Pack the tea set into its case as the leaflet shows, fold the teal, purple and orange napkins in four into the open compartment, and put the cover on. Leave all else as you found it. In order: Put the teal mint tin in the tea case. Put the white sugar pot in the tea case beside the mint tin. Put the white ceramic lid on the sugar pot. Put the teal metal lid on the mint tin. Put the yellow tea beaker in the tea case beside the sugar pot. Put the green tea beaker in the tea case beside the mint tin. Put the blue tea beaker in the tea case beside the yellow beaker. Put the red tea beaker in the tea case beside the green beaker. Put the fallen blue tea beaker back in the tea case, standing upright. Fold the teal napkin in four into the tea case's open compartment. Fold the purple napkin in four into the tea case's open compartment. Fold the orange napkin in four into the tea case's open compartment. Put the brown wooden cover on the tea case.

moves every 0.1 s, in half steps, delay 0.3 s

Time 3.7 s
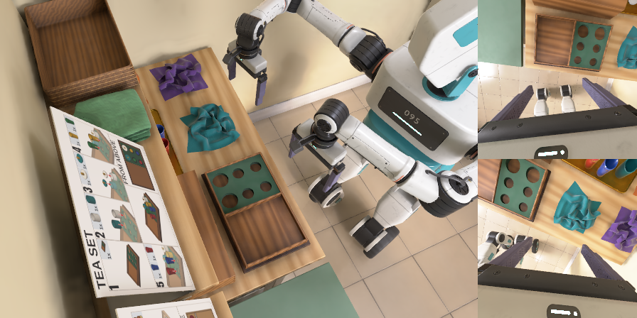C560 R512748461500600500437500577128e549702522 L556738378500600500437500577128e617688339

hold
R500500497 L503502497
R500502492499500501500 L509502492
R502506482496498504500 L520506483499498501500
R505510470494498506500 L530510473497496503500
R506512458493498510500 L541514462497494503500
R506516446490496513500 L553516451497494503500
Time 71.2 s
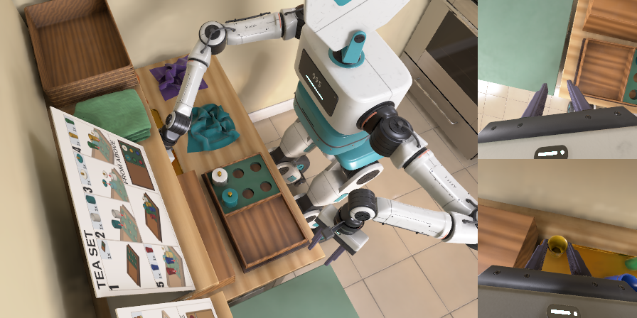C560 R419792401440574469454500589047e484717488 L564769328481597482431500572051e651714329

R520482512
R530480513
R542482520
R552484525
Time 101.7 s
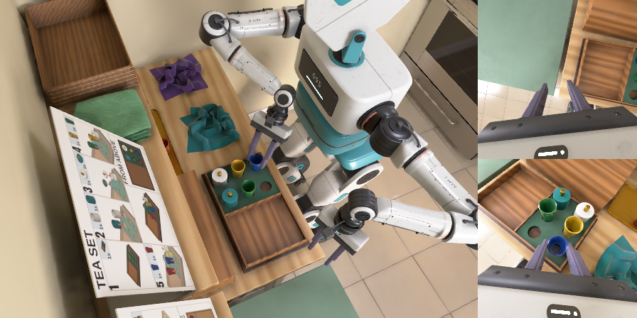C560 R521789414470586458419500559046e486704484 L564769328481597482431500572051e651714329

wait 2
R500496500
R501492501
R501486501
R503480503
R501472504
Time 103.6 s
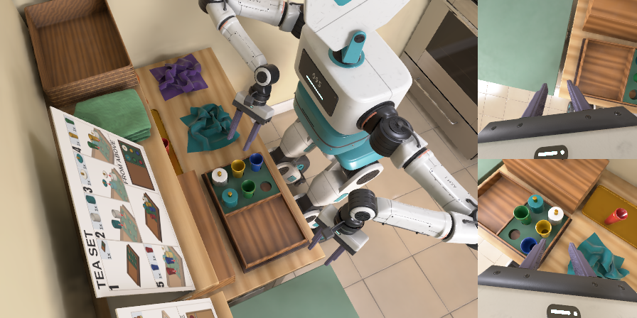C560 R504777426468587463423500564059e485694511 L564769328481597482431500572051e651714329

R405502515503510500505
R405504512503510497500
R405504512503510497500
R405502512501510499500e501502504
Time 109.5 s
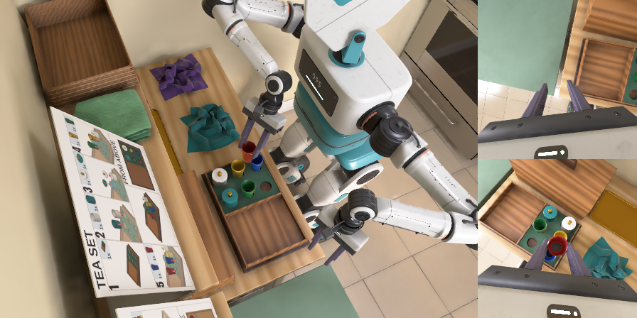C560 R515767410471590468425499566047e490683490 L564769328481597482431500572051e651714329

R539518459
R526526472497498500500
R516534482497498500500
R507540490
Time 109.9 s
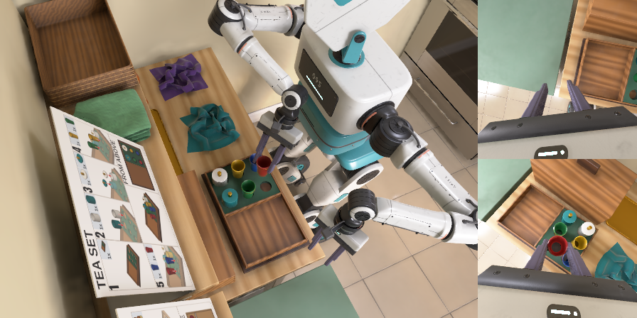C560 R527769398473590467422499563047e495684473 L564769328481597482431500572051e651714329

R501542496
R501538499
R501530499
R500520500
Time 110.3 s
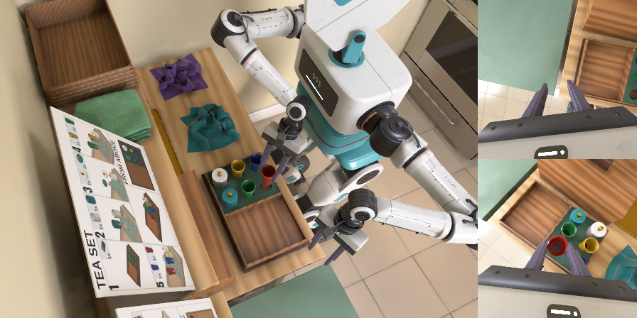C560 R530777394473590466422500562047e498688466 L564769328481597482431500572051e651714329

R500514500
hold
hold
hold
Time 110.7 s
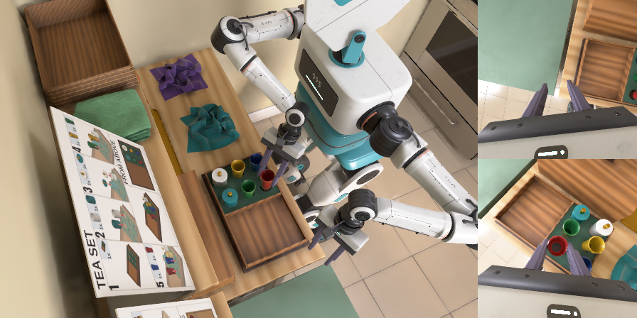C560 R530783394473590466422500562047e497692464 L564769328481597482431500572051e651714329

hold
R500502500
R500504503
R500508503
R500510503
R501510501
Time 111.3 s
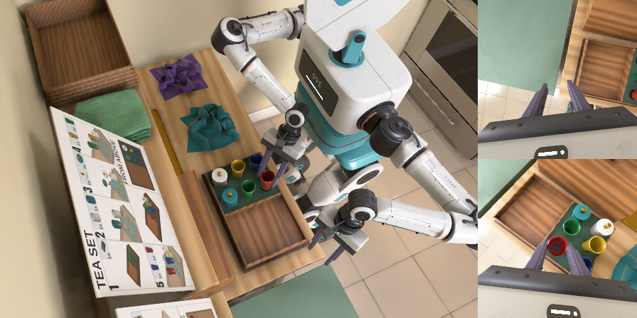C560 R530784394473590466422500562047e497692464 L564769328481597482431500572051e651714329

R501510501
R500512500
R500512500
R500510500
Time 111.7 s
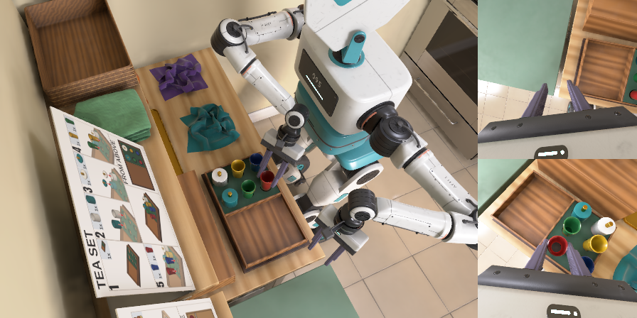C560 R530786395473590466422500562047e497694463 L564769328481597482431500572051e651714329

R500510500
R500510500
R500508500
R500506500
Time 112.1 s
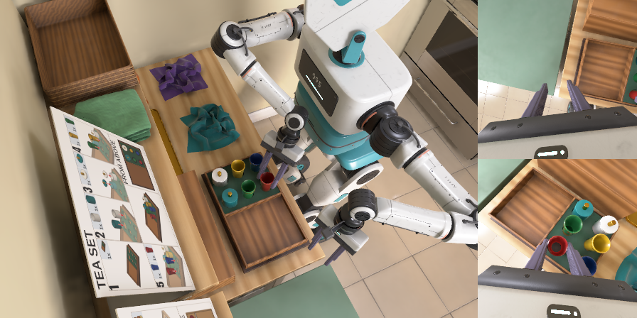C560 R530788395473590466422500562047e497695463 L564769328481597482431500572051e651714329

R500504500
hold
hold
R500502500500500500512
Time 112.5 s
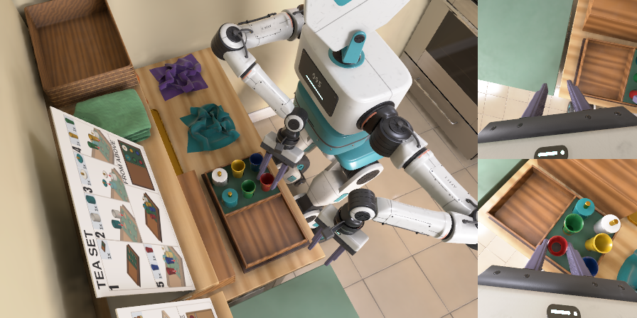C560 R530790395473590466422500562047e497696462 L564769328481597482431500572051e651714329

hold
hold
hold
hold
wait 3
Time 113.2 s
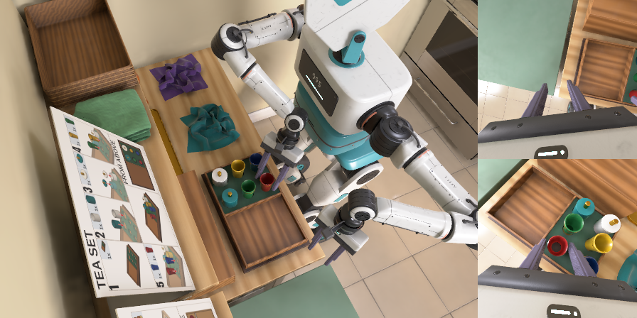C560 R530790395473590466422500562059e497696462 L564769328481597482431500572051e651714329

R500496500
R500492500
R500486500
R501480501500500500495
R500472503
R500466506500500500482
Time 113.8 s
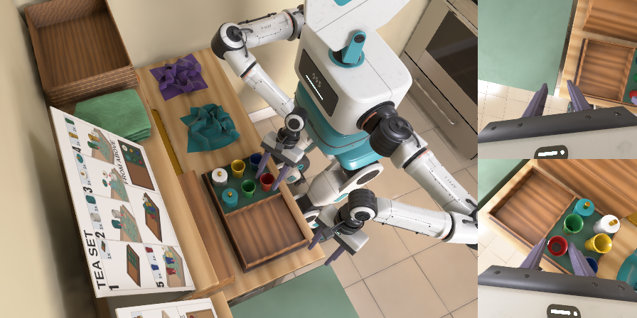C560 R530789395473590466422500562059e497696462 L564769328481597482431500572051e651714329

R497460508e500468517
R494458514501500499490
R490456521500500500490
R487456527500500500490
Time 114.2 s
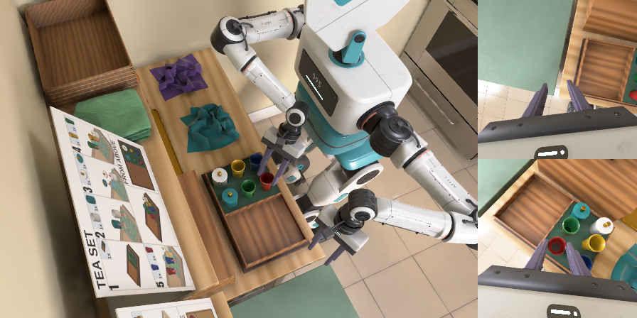C560 R530783396473590466422500562047e497692464 L564769328481597482431500572051e651714329

R487460527
R487466524
R490478518
R493486510
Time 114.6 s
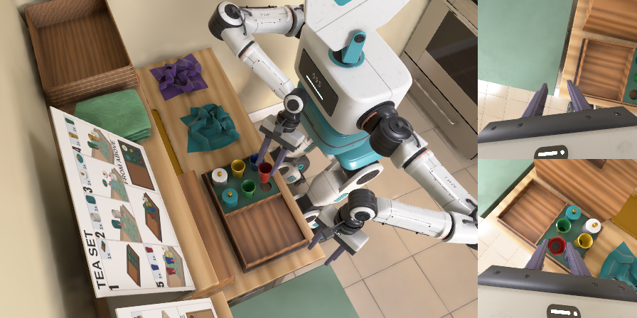C560 R528773400473590466422500562047e496686471 L564769328481597482431500572051e651714329

R497494506
R499498501
hold
hold
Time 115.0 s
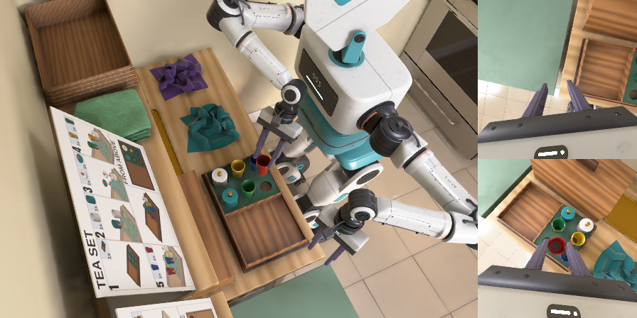C560 R526768404473590466422500562047e494683477 L564769328481597482431500572051e651714329

B500500496
B500500484
B500500467
R499500501 L499500501 B500500451
L496500501 B500500440
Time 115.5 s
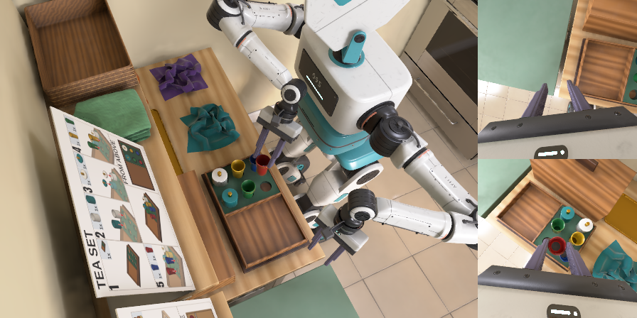C560 R526768404473590466422500562047e494682478 L564769328481597482431500573051e650713328

B500500435
B500500435
B500500440
B500500451
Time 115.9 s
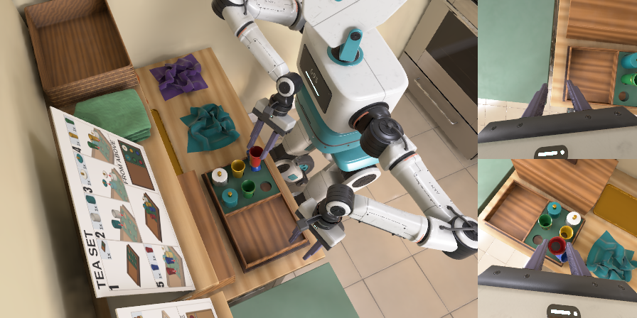C560 R520768414469590470431500572047e498682491 L547769333479597485442500581051e633713322

R500502500 B500500466
L501498499 B500500483
L503500497
hold
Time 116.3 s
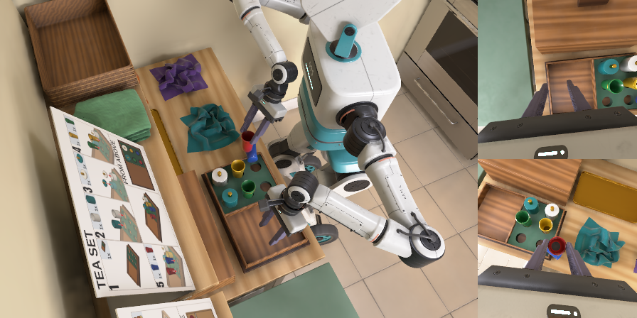C560 R514769429464590476445500584047e507683508 L526769344477597489457500590051e608713317

hold
hold
hold
hold
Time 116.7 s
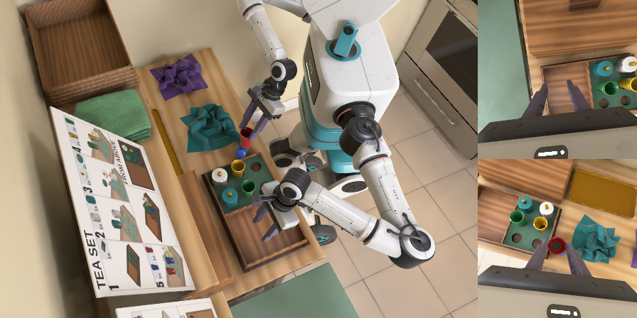C560 R513769431463590477448500585047e508683511 L523769346476597490460500592051e605713317

hold
hold
hold
hold
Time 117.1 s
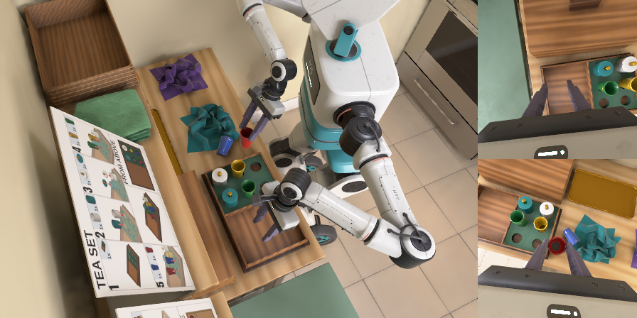C560 R513768431463590477448500585047e508682510 L523769346476597490460500592051e605713317

hold
hold
hold
hold
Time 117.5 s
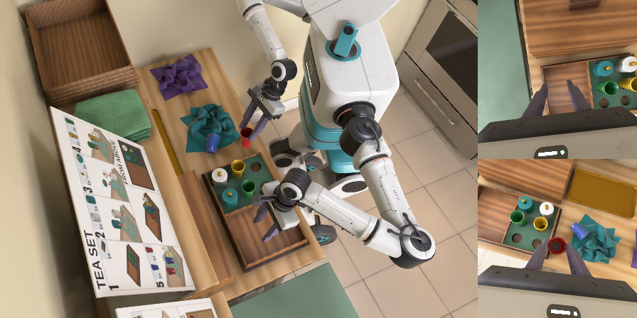C560 R513768431463590477448500585047e508682511 L523769346476597490460500592051e605713317

hold
hold
hold
hold
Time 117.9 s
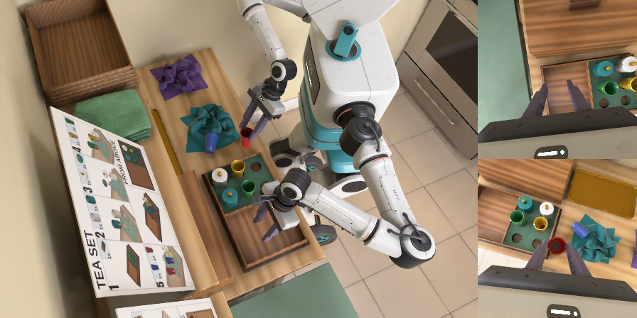C560 R513768431463590477448500585047e508682511 L523769346476597490460500592051e605713317

hold
hold
hold
hold
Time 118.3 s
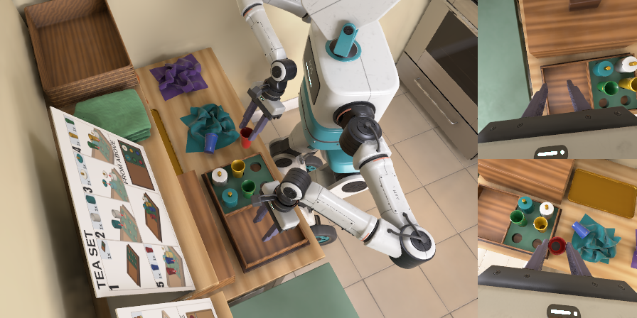C560 R513768431463590477448500585047e508682511 L523769346476597490460500592051e605713317

hold
R501500496500498500500
R506502489500496500500
R512502480500492500500
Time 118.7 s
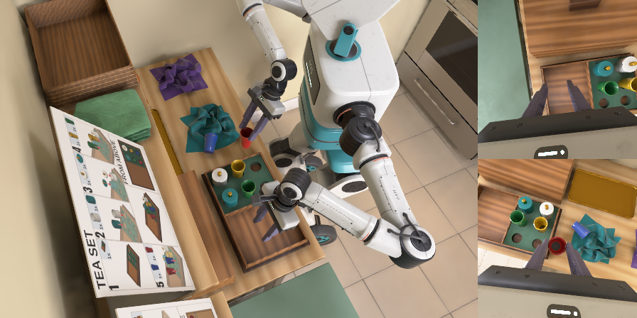C560 R513768431463590477448500585047e508682511 L523769346476597490460500592051e605713317

R516502470500488500500
R522504459501484499500
R525506451503482500500
R526506447501478501500
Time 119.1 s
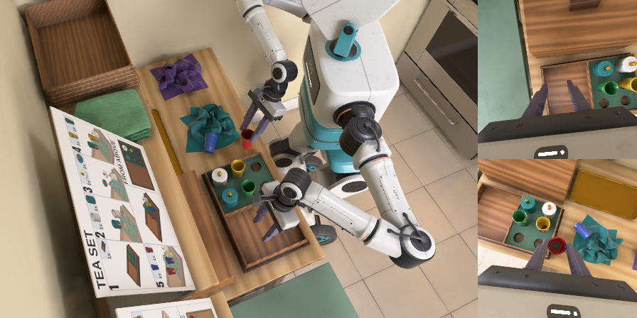C560 R514769429464590476445500583047e508683509 L523769346476597490460500592051e605713317

R527504445500478500500
R529504447500478500500
R529506447500478500500
R527506445500478500500
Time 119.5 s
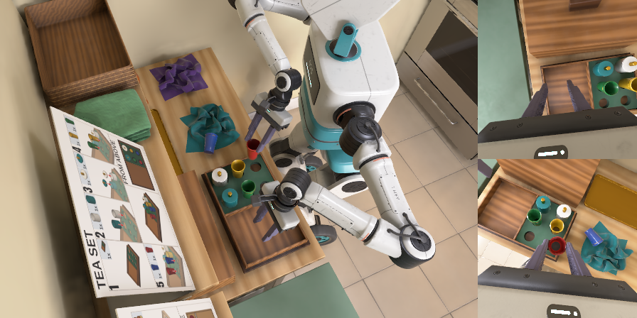C560 R519770418467591473434499575047e509684500 L523769346476597490460500592051e605713317

R526506449500480500500
R523508455500482500500
R520512461500484500500
R514516469500488500500
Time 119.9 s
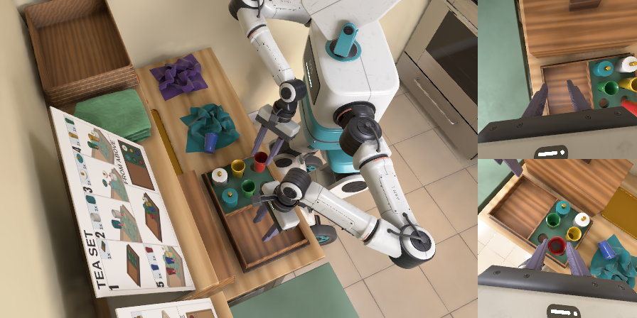C560 R525771407472591469423498563047e510687491 L523769346476597490460500592051e605713317

R510516476500490500500
R504516484
R503514492500496500500e497522491
R503510494e492528500
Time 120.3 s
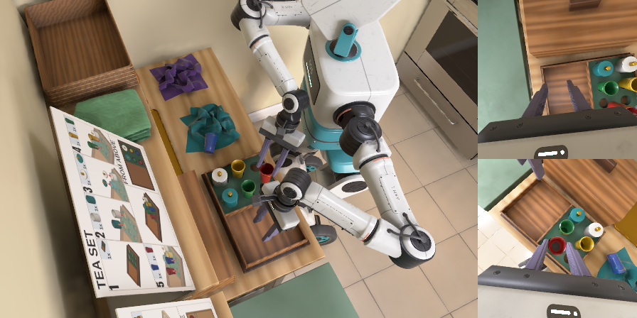C560 R530774398476591466416498554047e512690484 L523769346476597490460500592051e605713317

R501506496e493522501
Re497512500
hold
hold
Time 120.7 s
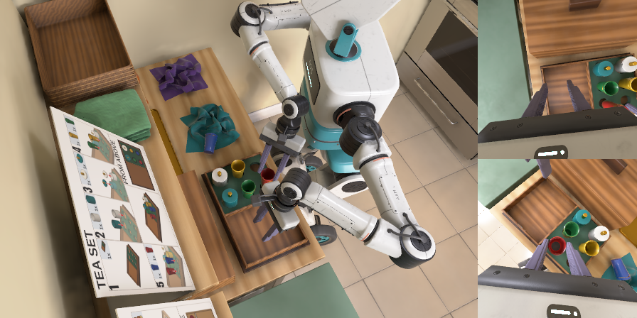C560 R531777395478591465414498551047e511694482 L523769346476597490460500592051e605713317

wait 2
R500502500
R500506500
R500510500
R500510500
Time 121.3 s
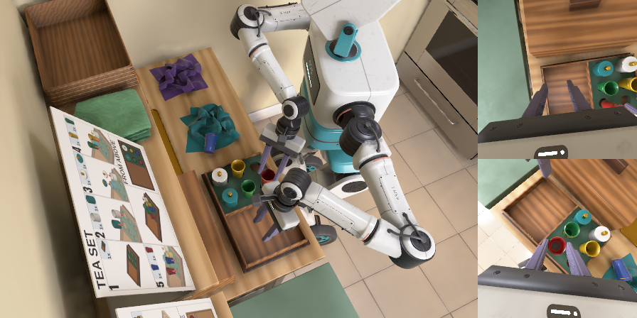C560 R531777395477591465414498551047e511696482 L523769346476597490460500592051e605714317

R500510500
R500510500
R500512500
R499512501
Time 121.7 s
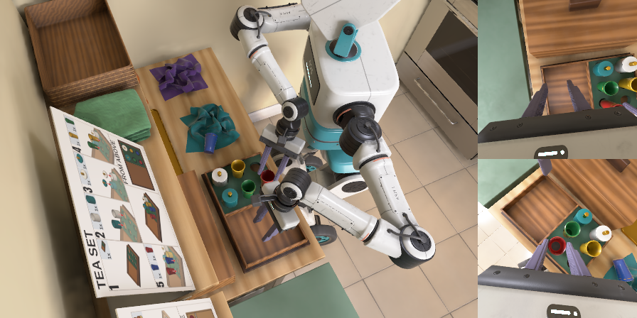C560 R531779395477591465414498551047e511697482 L523769346476597490460500592051e605714317

R499512501
R500510500e496516501
R501510499e496524499
R500506500e494524503
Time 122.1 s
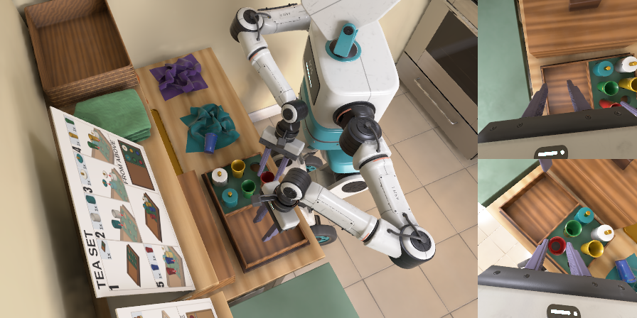C560 R530782395477591465414498551047e511698481 L523769346476597490460500592051e605714317

R501504501e494518506
hold
hold
R500500500500500500517
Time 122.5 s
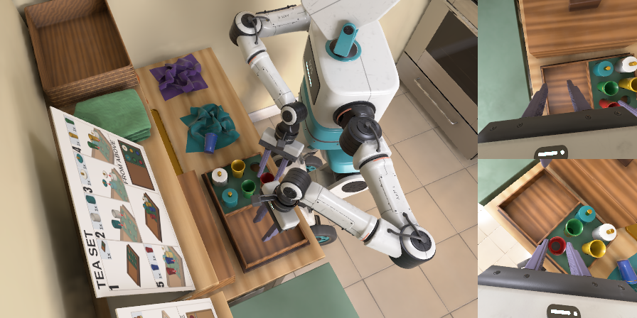C560 R530784395477591465414498551047e510702481 L523769346476597490460500592051e605713317

hold
hold
hold
hold
hold
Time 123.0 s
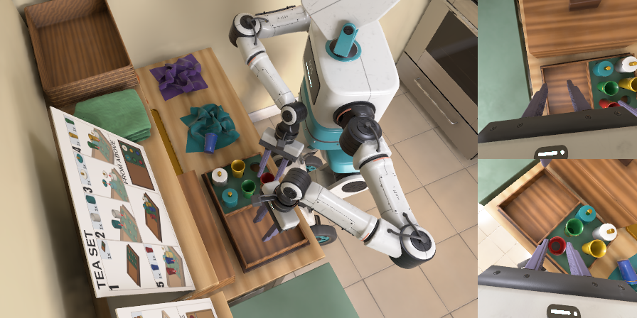C560 R531784395477591465414498551047e509703482 L523769346476597490460500592051e605713317

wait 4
R500496500
R500490500
R501482501
R501474501
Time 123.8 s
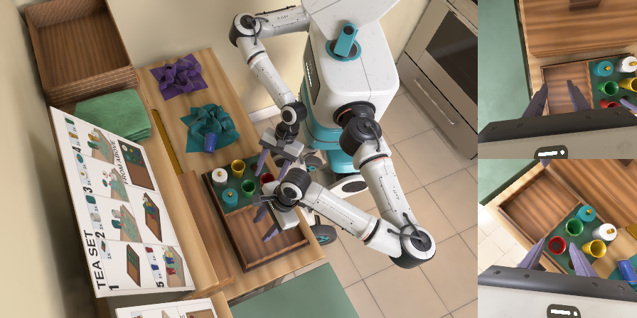C560 R531784395477591465414498551064e509703482 L523769346476597490460500592051e605713317

R501464501
R500462503
R501464501
R501468501
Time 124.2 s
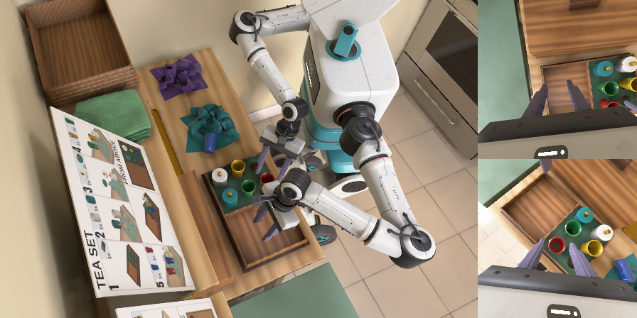C560 R531779396477591465414498551064e509701482 L523769346476597490460500592051e605713317

R501476501
R501486501
R500494500
hold
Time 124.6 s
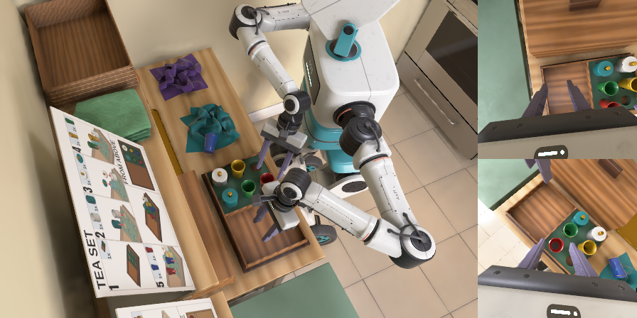C560 R531772396477591465414498551064e510697484 L523769346476597490460500592051e605713317

hold
hold
R503502503500502497500
R507504504501504493500
R514506509502506487500e497504506
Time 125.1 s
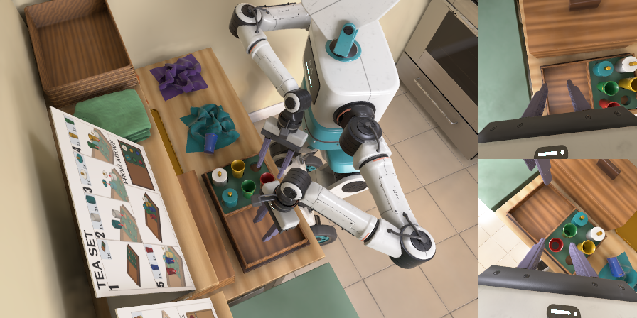C560 R531771396477591465414498551064e510696484 L523769346476597490460500592051e605713317

R521508510500508480500e494500514
R527510513500512475500e494500514
R531508514502516470500e494502514
R537506517503518466500e493504518
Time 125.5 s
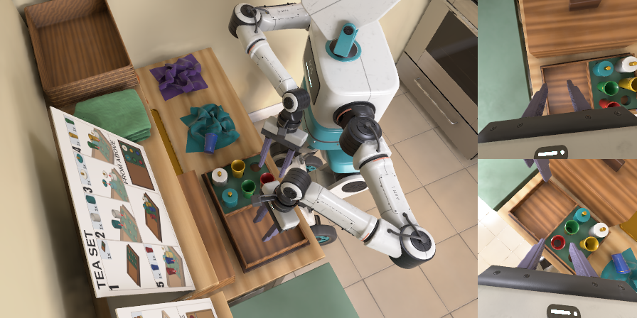C560 R533772397483593466416504554064e509697485 L523769346476597490460500592051e605713317

R542502517500522460500e491508523
R548498515500526455500e490506527
R552490513502528451500e490506530
R554480509502532448500e488510534
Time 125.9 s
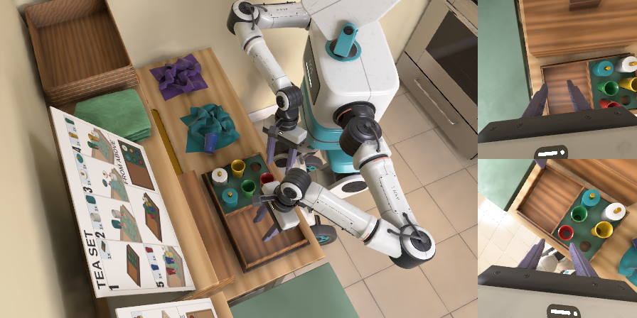C560 R541773401501595468426522564064e508697488 L523769346476597490460500592051e605714317

R552470505502536442500e490508535
R550458499503540438500e490508538
R543446492503544435500e491512537
R534436486505548431500e491514542
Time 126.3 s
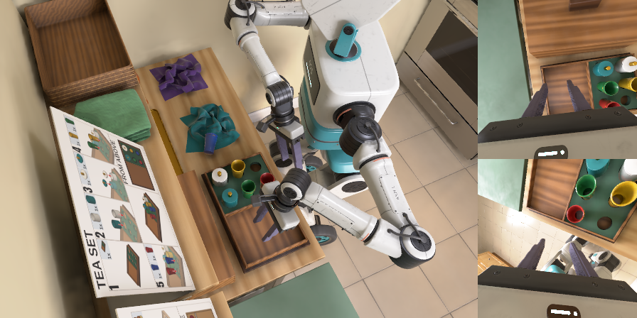C560 R552770403528589466456544578064e506699495 L523769346476597490460500592051e605714317

R519426479506552429500e493512544
R502418473508554425500e492518547
R483412469508556422500e494518548
R461410466509560421500e497514548
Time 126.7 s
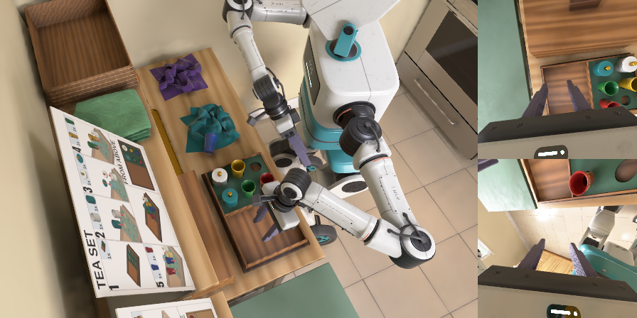C560 R560758401555569453510550586064e504700503 L523769346476597490460500592051e605714317

R438412465512560418500e498516549
R414420469512562415500e500522551
R391432475511562414500e502518554
R376446485511562414500e504520552
